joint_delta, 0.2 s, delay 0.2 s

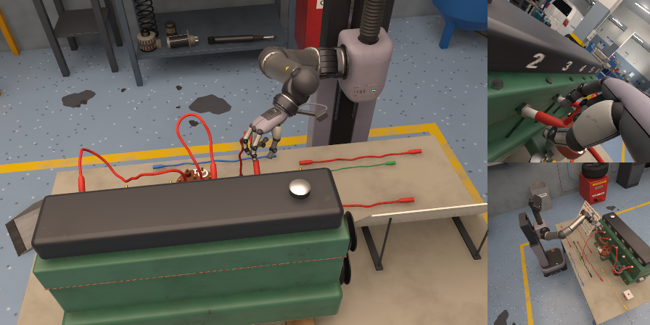R joints 133 48 67 63 -122 -84 74, 603 -429 356, 33 -22 -92, 38 -86 34, 16, tips 17 17 105, 18 62 105, 5 29 64, -10 61 102. Torso joints 583. Base. Camera 1337 -509 1102, -69 3 -72, 9 100 -4

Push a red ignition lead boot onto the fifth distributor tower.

R507476502473510493488501t501500500i500500500m500500500r500500500 B500500500
